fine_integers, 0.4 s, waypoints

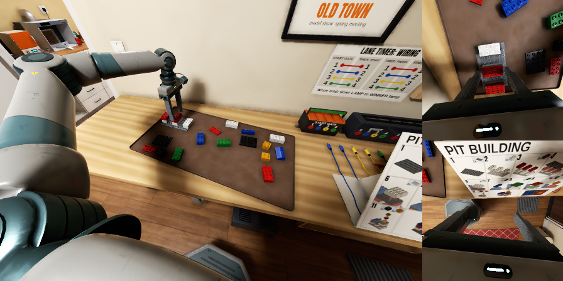R 415 -436 254, 0 0 -100, 0 -100 0, 128. L 627 444 65, 0 0 -100, -100 -5 0, 72. Base. Head 23 46. Camera 129 32 499, 64 27 -72, 39 -92 0
41527,-43618,25354,-31405,-3,32,12800,62716,44421,6523,-22787,21622,-33,7240,0,0,0,4025,7945

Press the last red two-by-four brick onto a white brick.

41510,-43681,25308,-31403,-3,18,12800,58583,30121,9170,-23498,20877,34,7240,1,6,3,4022,7945
